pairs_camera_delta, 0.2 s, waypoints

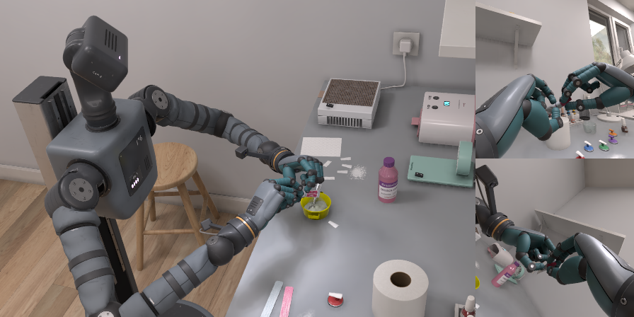R 129 82 1268, 83 -1 55, 12 -97 -20, 1, tips 16 39 124, 24 56 125, 6 53 124, -10 43 56, -22 42 51. L 156 84 1282, 20 82 -54, -47 57 68, 2, tips 18 -34 106, 19 -57 108, 6 -44 64, -10 -42 58, -22 -41 52. Camera 1041, -11 -80 -60

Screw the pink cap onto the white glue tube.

R: position x=+0 y=+0 z=+0 rotation rx=+19.6 ry=+0.3 rz=+12.5 grip=-1 thumb thumb_x=+1 thumb_y=+12 thumb_z=-4 index index_x=-2 index_y=-8 index_z=-3 middle middle_x=+0 middle_y=-4 middle_z=-2 ring ring_x=+0 ring_y=+0 ring_z=+0 little little_x=+0 little_y=+0 little_z=+0 | L: position x=+0 y=+0 z=-1 rotation rx=-6.7 ry=+0.3 rz=-4.2 grip=-2 thumb thumb_x=+1 thumb_y=-7 thumb_z=-3 index index_x=+1 index_y=+6 index_z=-3 middle middle_x=+0 middle_y=+0 middle_z=-1 ring ring_x=-1 ring_y=+0 ring_z=-1 little little_x=+0 little_y=-1 little_z=-1
